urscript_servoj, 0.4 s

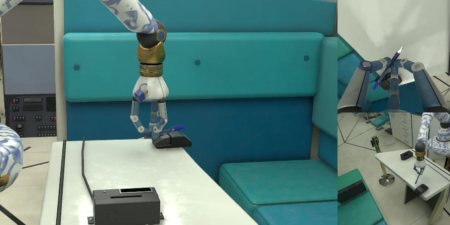R joints -55 47 18 85 -17 50 -90, 269 492 72, 0 0 -100, -98 19 0, 5, tips 0 -15 146, 6 6 144, -6 6 145. Torso joints 535. Camera 1088 -630 486, -54 80 -25, 82 57 2
servoj([-0.9662, 0.8219, 0.3075, 1.4901, -0.2919, 0.8730, -1.5790])
rq_move(246)
set_thumb([0.000, -0.015, 0.146])
set_index([0.006, 0.006, 0.144])
set_middle([-0.006, 0.006, 0.145])
set_torso([0.535])

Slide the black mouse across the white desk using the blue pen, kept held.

servoj([-1.1524, 0.8642, 0.2586, 1.3127, -0.2336, 0.9989, -1.2313])
rq_move(255)
set_thumb([0.000, 0.002, 0.137])
set_index([-0.005, -0.006, 0.136])
set_middle([0.007, -0.008, 0.135])
